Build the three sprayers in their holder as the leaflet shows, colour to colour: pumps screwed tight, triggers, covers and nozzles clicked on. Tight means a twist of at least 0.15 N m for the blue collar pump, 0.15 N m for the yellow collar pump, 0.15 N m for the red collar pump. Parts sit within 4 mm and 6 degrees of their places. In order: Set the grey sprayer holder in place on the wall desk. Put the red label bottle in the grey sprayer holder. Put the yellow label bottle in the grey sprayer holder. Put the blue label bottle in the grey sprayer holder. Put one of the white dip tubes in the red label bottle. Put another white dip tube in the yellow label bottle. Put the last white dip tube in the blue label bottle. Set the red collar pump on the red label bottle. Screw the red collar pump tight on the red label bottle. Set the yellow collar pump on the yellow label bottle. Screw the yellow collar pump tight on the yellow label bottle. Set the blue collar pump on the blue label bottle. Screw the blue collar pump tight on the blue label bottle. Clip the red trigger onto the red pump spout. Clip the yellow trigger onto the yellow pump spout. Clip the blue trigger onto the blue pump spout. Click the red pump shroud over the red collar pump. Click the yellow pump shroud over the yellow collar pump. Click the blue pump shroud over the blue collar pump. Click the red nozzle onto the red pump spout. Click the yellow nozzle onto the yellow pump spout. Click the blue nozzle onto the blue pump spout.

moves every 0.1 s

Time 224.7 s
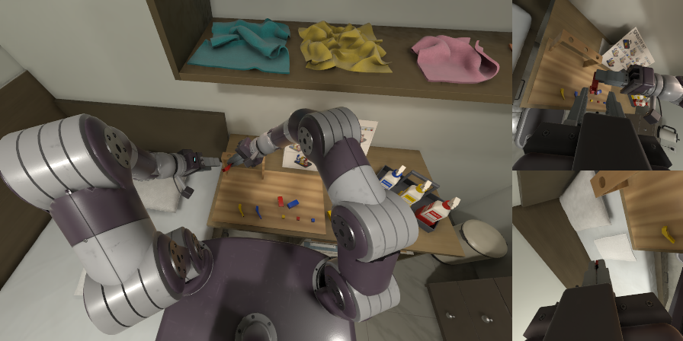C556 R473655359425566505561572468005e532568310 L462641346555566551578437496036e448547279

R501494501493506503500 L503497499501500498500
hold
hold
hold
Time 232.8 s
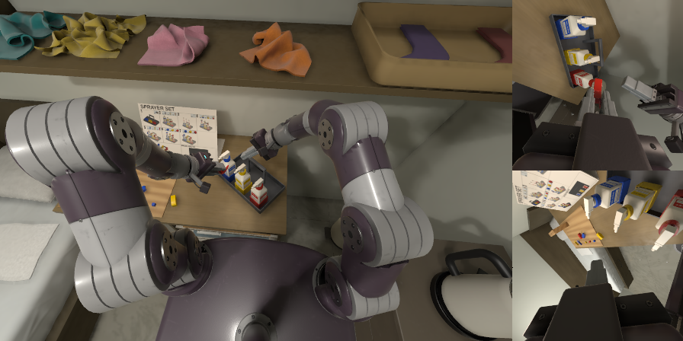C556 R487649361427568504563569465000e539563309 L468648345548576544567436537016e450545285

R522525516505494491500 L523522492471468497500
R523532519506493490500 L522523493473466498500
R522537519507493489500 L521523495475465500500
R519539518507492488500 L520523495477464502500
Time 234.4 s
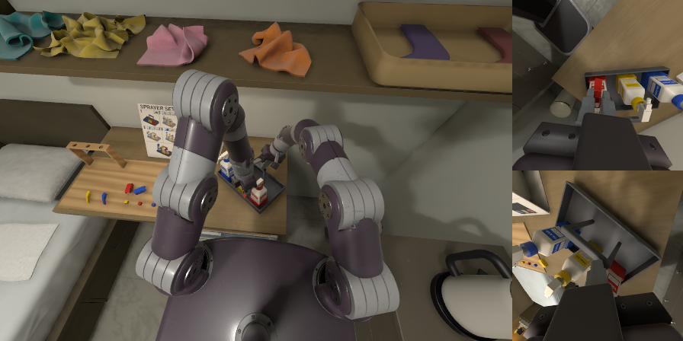C556 R506692379459591502591541502000e537595327 L489679340502600502449499586015e479557317

R500513499501500499500 L501513499499494501500
R500512499 L500506500
R500513499 L499503501
hold
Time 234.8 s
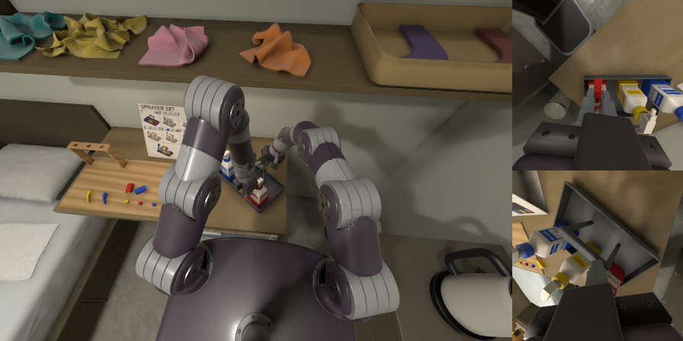C556 R506694381460592503592540503000e537597329 L489684341500600501442500582015e480561322

hold
hold
hold
hold
L500499503
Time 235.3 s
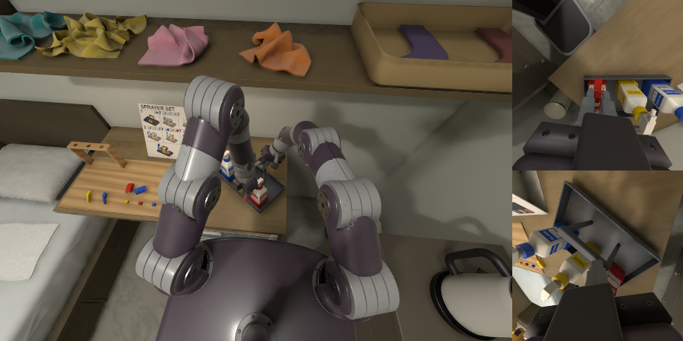C556 R506694381460592502592540503000e538597329 L489684341500600501442500582015e480560321

L500499504
hold
hold
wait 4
L501501502
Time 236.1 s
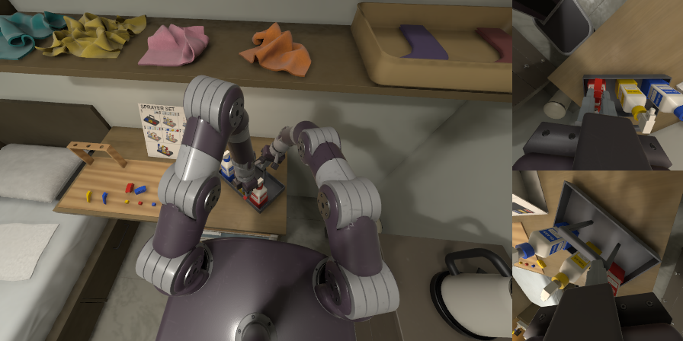C556 R506694381460592502592540503000e538597329 L489684342500600501442500582015e480560321

L502502503
L503502504500501501500
L504501504
L503500504
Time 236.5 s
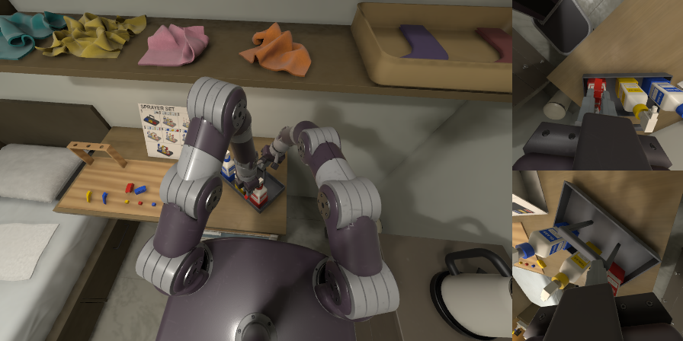C556 R506694381460592502592540503000e537597329 L490685343499600501443499582015e481561322

L503500505
L503500506
L503500506
L503500505
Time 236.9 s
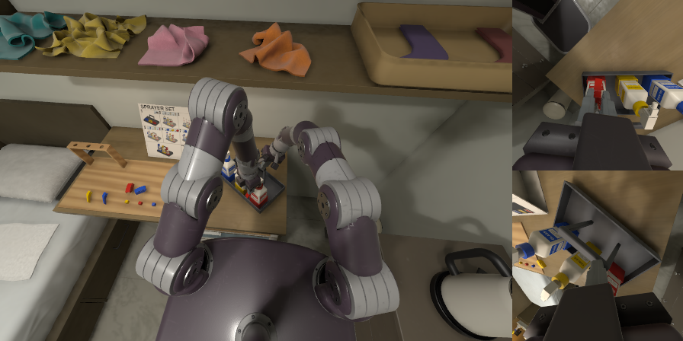C556 R506694381460592502592540503000e538597329 L491685344499600501443499582015e482562322

L504500505
L504500505500498499500
L504500504500494499500
L504500503500490500500
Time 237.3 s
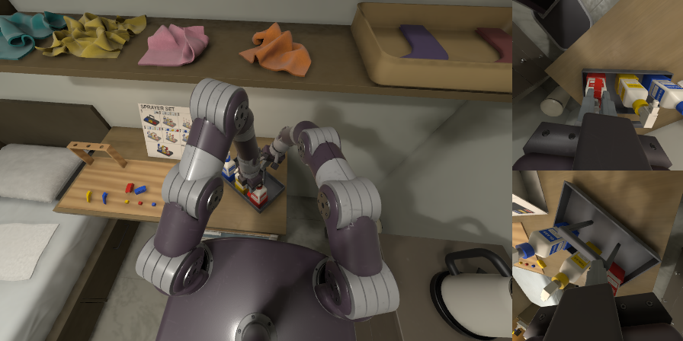C556 R506694381460592502592540503000e538597329 L493684346500600501438500578015e482562322

L505500503499488500500
L505500503499490500500
L504500504500494500500
L504500504
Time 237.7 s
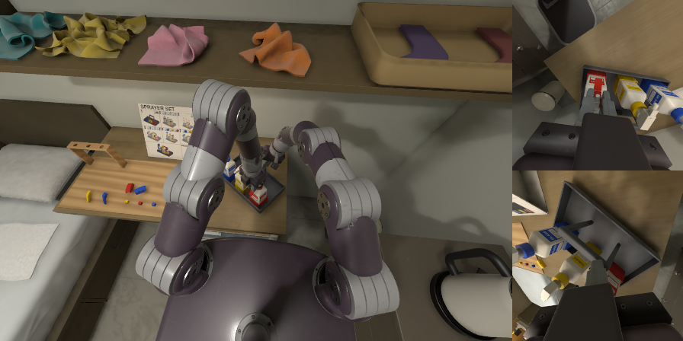C556 R506694381460592502592540503000e537597329 L495684347500600500429500570015e483563322

L503500504
L503501504500500501500
L503501504
L503501504499500500500
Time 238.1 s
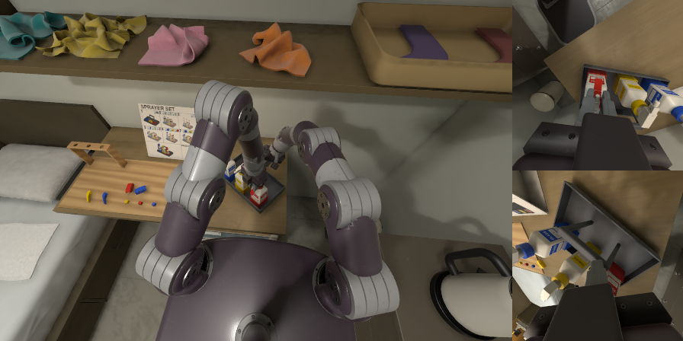C556 R506694381460592503592540503000e538597329 L496684348499600499428499570015e484563322

L503501505
L503501506
L504502507501500500500
L505502507
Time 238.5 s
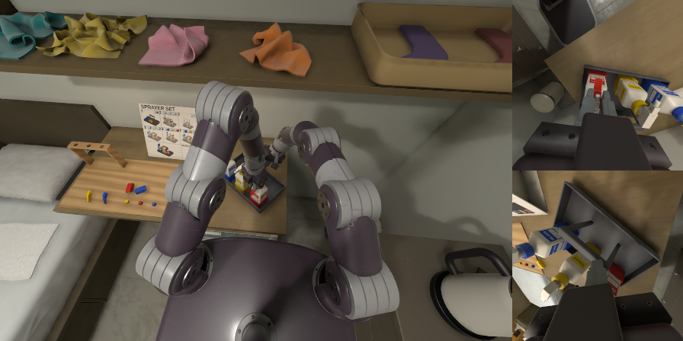C556 R506694382460592503592540503000e538597330 L497684348498600498428500570015e485564323

L506502508
L506502509
L507502510
R501501503 L501501503500500500500
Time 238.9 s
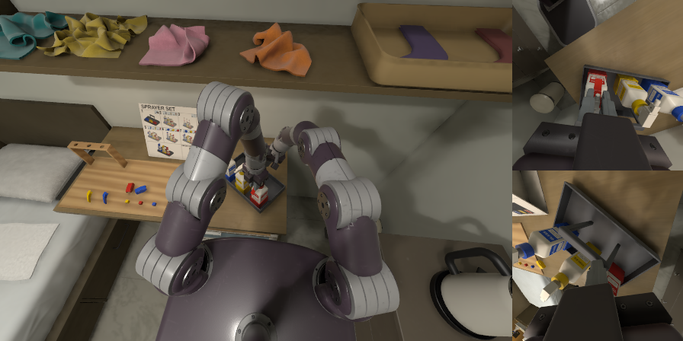C556 R506694382461592503592539503000e538597330 L497684349497600498428500569015e485564323

L501502503501500499500
hold
hold
hold
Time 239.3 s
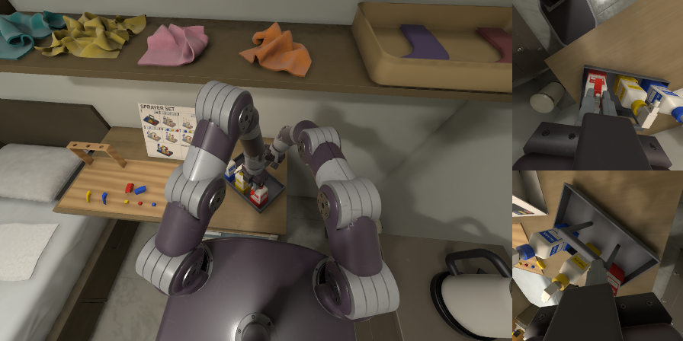C556 R506694381460592503592539503000e538596329 L496684347498600497428500569015e484564322

hold
L500502501502501499500
L498502500
L498502499
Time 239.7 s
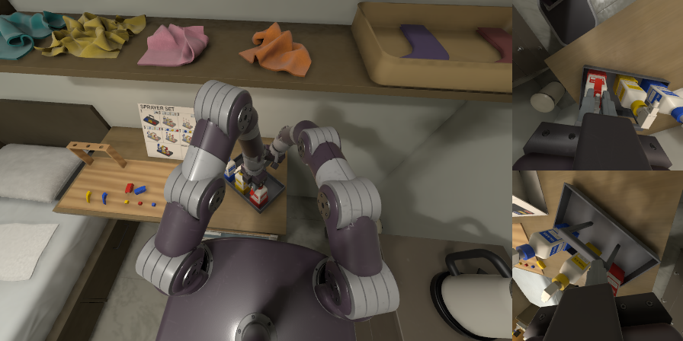C556 R506694381460592502592540503000e537596328 L496684347499600498428500569015e484563321

hold
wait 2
L500499499500500500500
hold
hold
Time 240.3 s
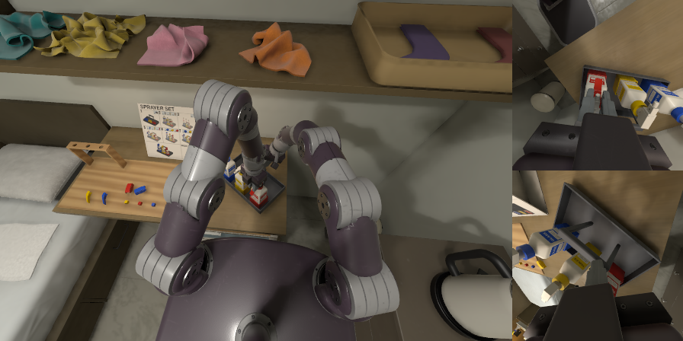C556 R506694381460592502592540503000e537596328 L496684346499600498428500570015e484563321

hold
L500500500500500500520
hold
hold
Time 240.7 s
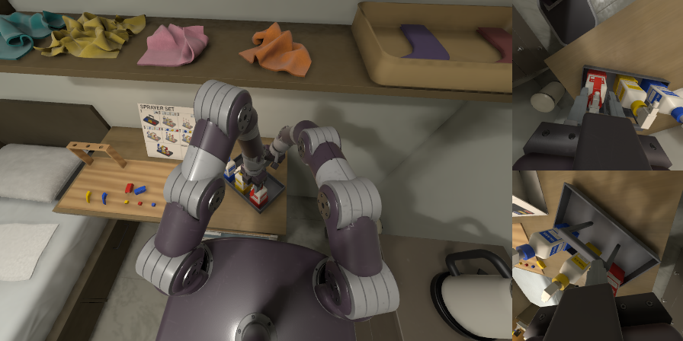C556 R506694381460592502592540503000e537596328 L496684347499600498428500570035e484563321

hold
R500497500 L500496499
R500485500501499500500 L499486499501500500500
R499470498504492499526 L496477498501505500500
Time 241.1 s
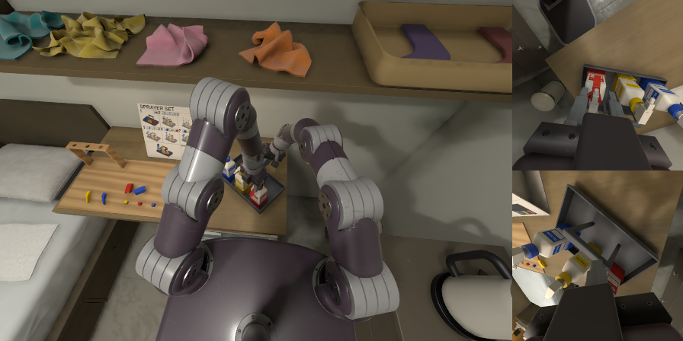C556 R506690380460592503592539505000e537594326 L495680346499600499429500570035e483561318

R498458495509478497500 L490475496500515500500
R495456492512469495500 L479477495500527499500
R491462489512469495500 L462481494500539499500
R488472486510471496500 L449486493499547500500
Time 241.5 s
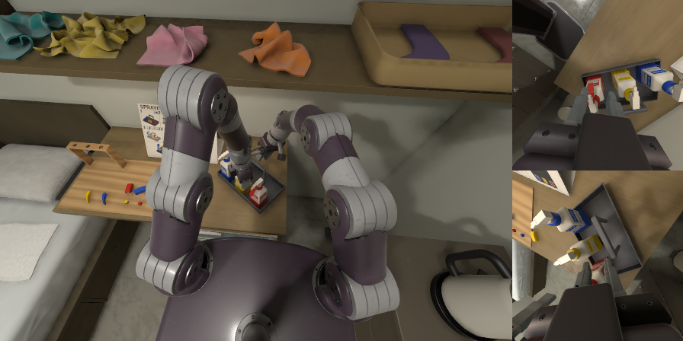C556 R503673377465594503582529549026e535580321 L483671344500600500470500595035e474552314

R485481482508474496500 L443490492499552500500
R482489478508475496500 L440493492500554500500
R479498474509472496500 L440495491500554500500
R477508470509468495500 L440496491500553500500
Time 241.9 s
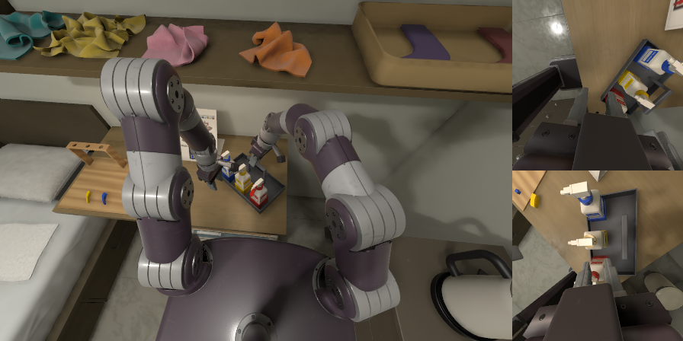C556 R495670367470595503555515582026e531573315 L457668341501600500549499587035e458547311

R476517468510464495500 L440496491500553501500
R476524468510461495500 L440496491500554501500
R477529470510460495500 L440496492500554501500
R480531474509463495500 L444496493501550501500
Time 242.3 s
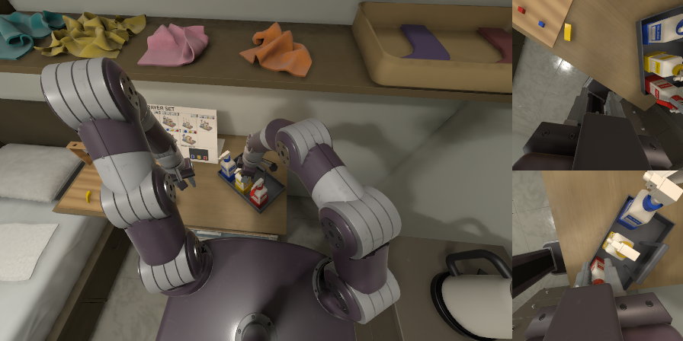C556 R485682354477597502500498600026e522576311 L430666337502600501597498524035e443546307

R486527480506470496500 L455495493500540502500
R492518487504479498500 L470496495500528502500
R498508493502490500500 L487498497500514502500
L497499498
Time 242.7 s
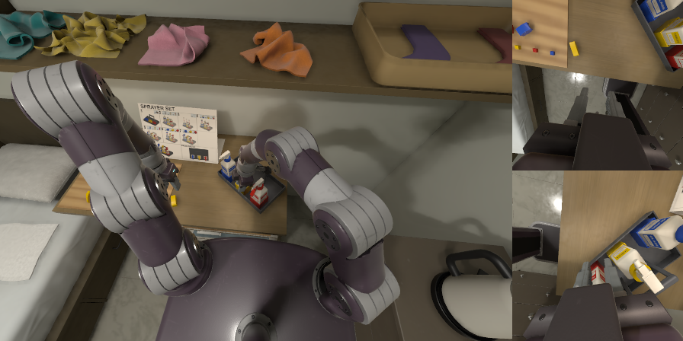C556 R482689350480598501474493596026e517581310 L420665336501600501599499489035e436546305

hold
hold
hold
hold
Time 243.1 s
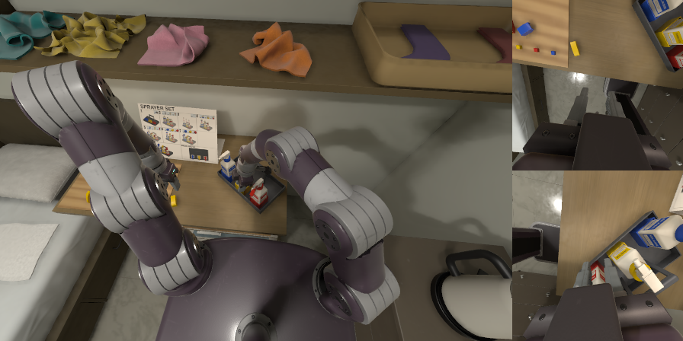C556 R481689350479598501474493596026e517581310 L419665336500600501599500489035e435546305

L501499498
L501499497
hold
hold
hold
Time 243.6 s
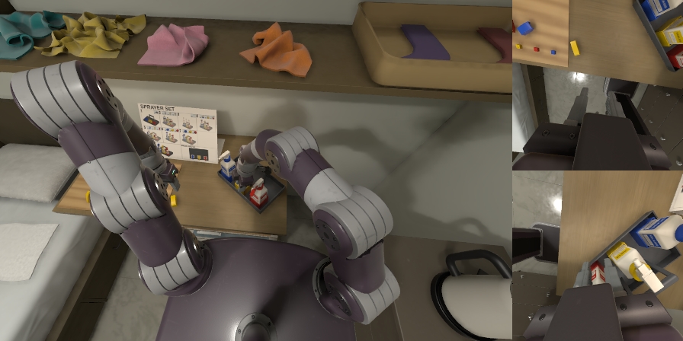C556 R481689350479598501474493596026e517581310 L419665335500600501599500489035e435546304

B500502500
B500506500
B500512500
B500519500
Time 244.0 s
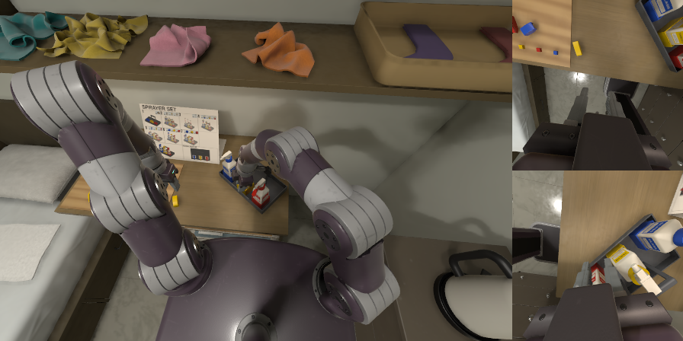C556 R481688350479598501474493596026e516581310 L418665335500600501599500490035e434546305

B500525500
B500530500
B500535501
B500540501
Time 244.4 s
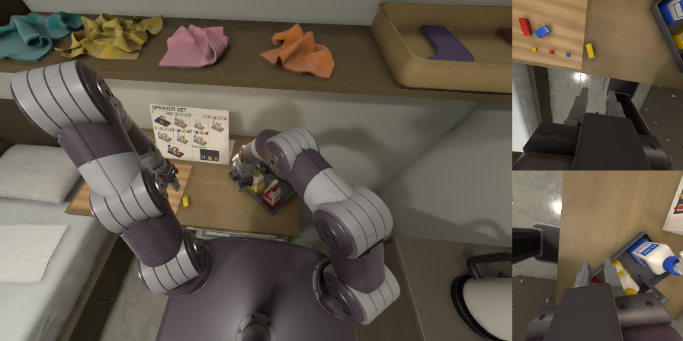C556 R481689350479598501474493596026e519581309 L419665335500600501599500490035e437546304

B500544500
L500499499 B500549500
B501553501
B501557501
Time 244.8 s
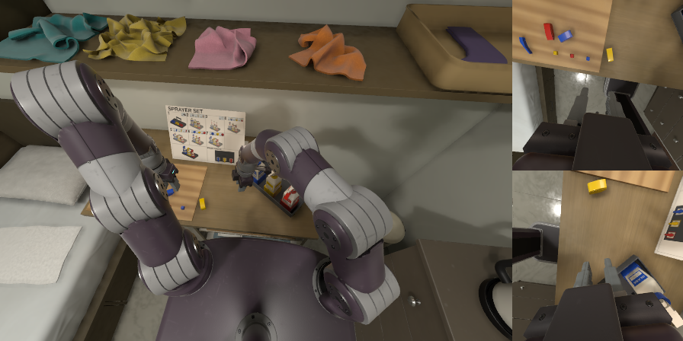C556 R481689350479598501474493596026e520581309 L419665335500600501599500490035e438546304

B500560501
B500562501
B500564501
B500566500
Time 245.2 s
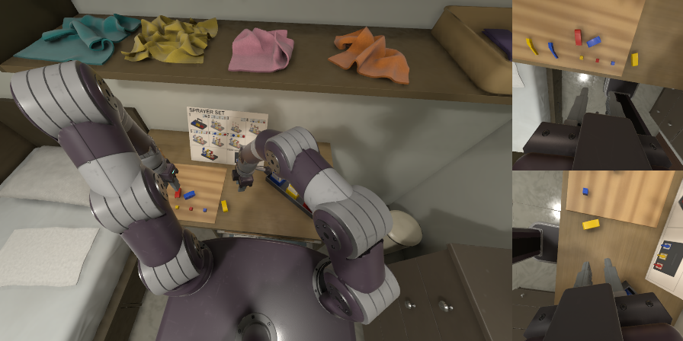C556 R481689350479598501474493596026e520581309 L419665335500600501599500490035e439546304

B500567500
B500568501
B500568501
B500567501
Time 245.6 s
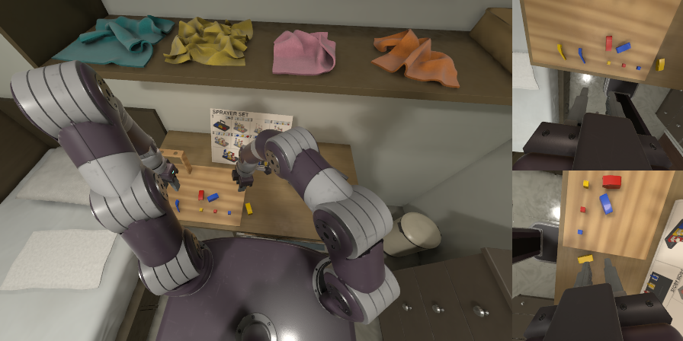C556 R481689350479598501474494596026e521581309 L419665335500600501599500490035e439546304

B500566501
B500565501
B500563501
B501560500
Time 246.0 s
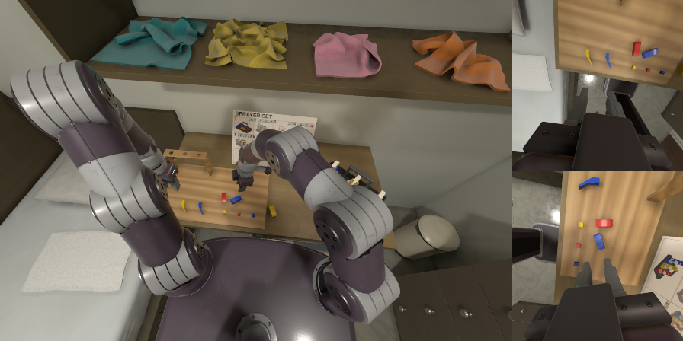C556 R482689350479598501474493596026e517581310 L419665335500600501599500490035e436546304

B501557500
B500553501
B500549501
B500545500
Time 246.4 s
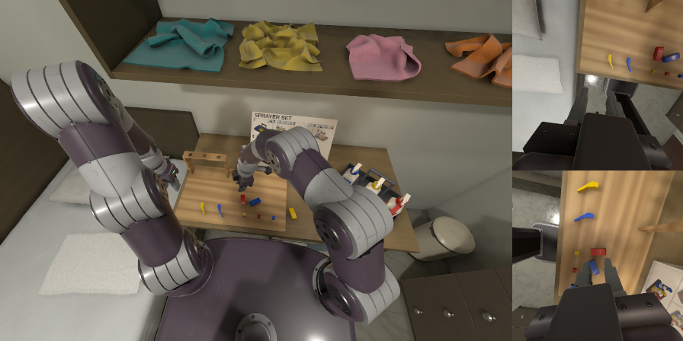C556 R482689350479598501474494596026e518581309 L420665335500600501599500490035e436546304

B500541500
B500536501
B500531501
B500525500
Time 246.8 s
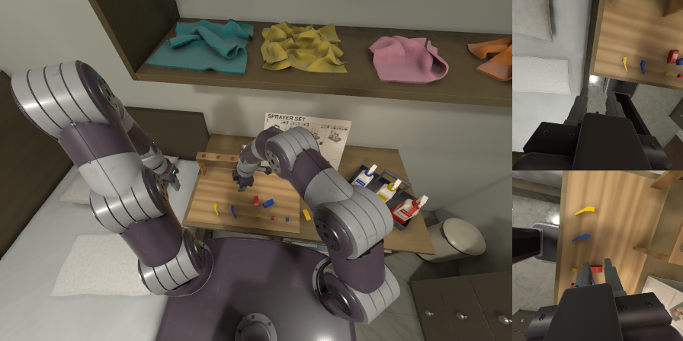C556 R482689350480598501474494596026e519581309 L420665335500600501599500490035e438546304

B500519500
R502499499 B500514500
B500508500
hold
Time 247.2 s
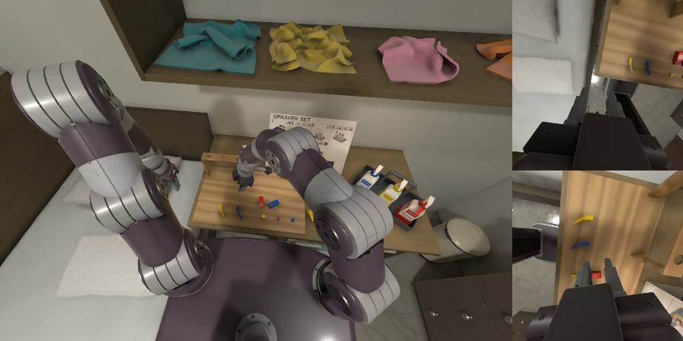C556 R482689350479598501474494596026e518581310 L420665335500600501599500489035e437546304

hold
hold
hold
hold
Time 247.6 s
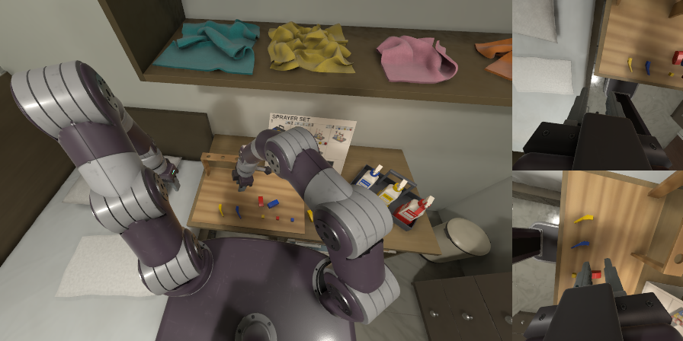C556 R481689350479598501474493596026e517581310 L419665335500600501599500489035e435546304

hold
hold
hold
R495505495502488499500
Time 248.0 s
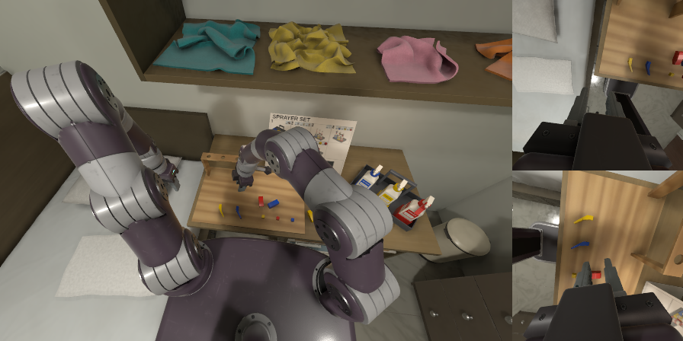C556 R481689350479598501474493596026e517581310 L419665335500600501599500490035e436546304

R488511490505475497500
R482515485506465496500
R478517482507458495500
R477518481507455495500
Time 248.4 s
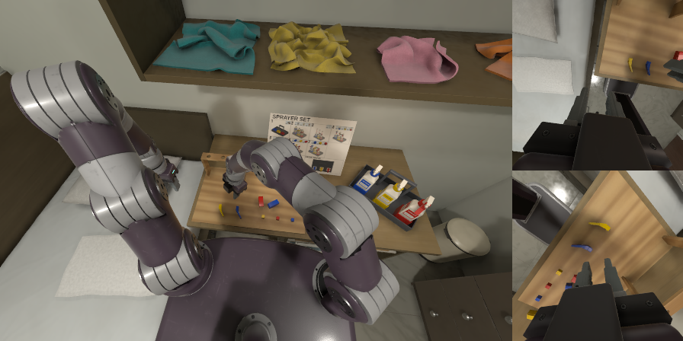C556 R472696343487599500424489564026e510587308 L419665335500600501599500490035e436546304

R476517481506455495500
R477518482505455495500
R478520482503454495500
R481523484502454496500
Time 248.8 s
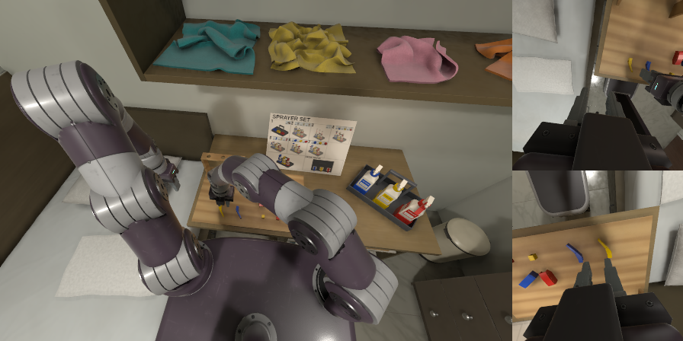C556 R462705336495600500400495498026e500596304 L419665335500600501599500490035e436546304

R484525487502457496500
R491523491501465497500
R497519495500475498500
R500511498501487500500
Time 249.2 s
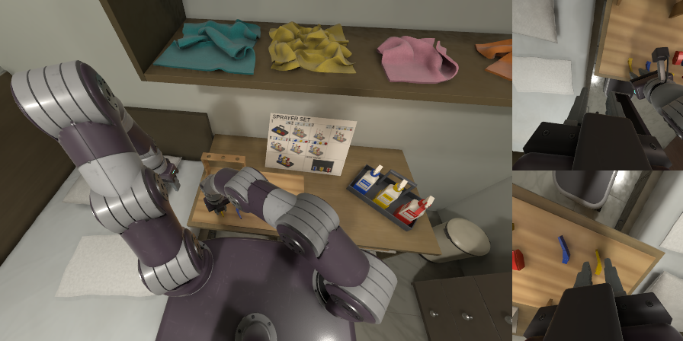C556 R458715333501600499412500452026e494607302 L419665335500600501599500490035e436546304

R501505498501496501500
hold
hold
hold
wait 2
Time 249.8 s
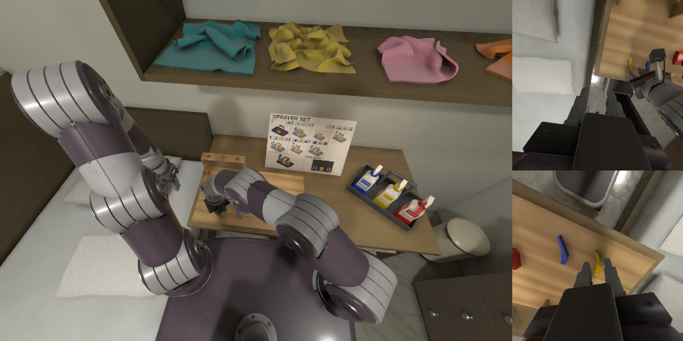C556 R458716333500600500413500451026e494608302 L419665335500600501599500490035e436546304

R501505500
R501512500500501500500
R501517500
R501519499
